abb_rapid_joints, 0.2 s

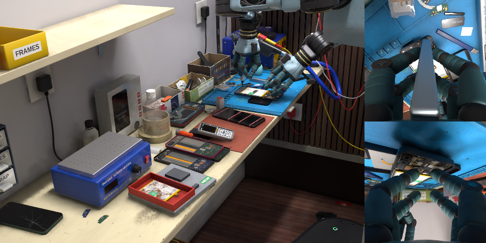R joints 32 47 -85 123 1 -48 -36, 377 -26 44, 54 46 -70, -65 76 0, 14, tips 19 -15 131, 19 15 131, -19 15 131, -19 -14 131. L joints 81 4 -106 69 -95 72 -38, 485 -24 76, 3 2 -100, -28 -96 -3, 7, tips 18 13 130, 19 -10 131, -19 -5 130, -19 6 130. Torso joints 695. Base. Camera -528 1255 645, 66 -62 -42, -70 -71 -5
T_ROB_R: MoveAbsJ [32.4,46.5,-84.6,122.8,0.9,-48.5,-35.8], vmax, fine, tool0;
T_ROB_R: g_MoveTo 13.9;
T_ROB_R: Set_thumb [18.6,-15.2,131.0];
T_ROB_R: Set_index [18.6,14.9,130.8];
T_ROB_R: Set_middle [-18.6,14.5,130.8];
T_ROB_R: Set_ring [-18.6,-14.4,130.9];
T_ROB_L: MoveAbsJ [80.9,3.5,-105.8,68.9,-95.1,71.9,-38.3], vmax, fine, tool0;
T_ROB_L: g_MoveTo 6.7;
T_ROB_L: Set_thumb [18.1,12.7,130.3];
T_ROB_L: Set_index [18.6,-10.2,130.6];
T_ROB_L: Set_middle [-18.6,-4.6,129.7];
T_ROB_L: Set_ring [-18.6,5.5,130.4];
Set_torso [695.1];
Set_base [0.0,0.0,0.0];

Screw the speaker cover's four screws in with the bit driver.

T_ROB_R: MoveAbsJ [32.2,46.2,-84.7,121.8,1.1,-48.0,-35.8], vmax, fine, tool0;
T_ROB_R: g_MoveTo 20.0;
T_ROB_R: Set_thumb [19.6,-16.6,131.1];
T_ROB_R: Set_index [18.6,19.4,132.1];
T_ROB_R: Set_middle [-18.6,14.9,131.0];
T_ROB_R: Set_ring [-18.6,-14.8,131.1];
T_ROB_L: MoveAbsJ [80.7,5.2,-106.3,68.2,-94.2,70.4,-78.1], vmax, fine, tool0;
T_ROB_L: g_MoveTo 0.0;
T_ROB_L: Set_thumb [18.5,-3.2,123.5];
T_ROB_L: Set_index [19.6,14.6,116.7];
T_ROB_L: Set_middle [-18.6,15.2,118.1];
T_ROB_L: Set_ring [-18.6,-15.5,118.3];
Set_torso [694.0];
Set_base [-0.1,-0.1,0.0];
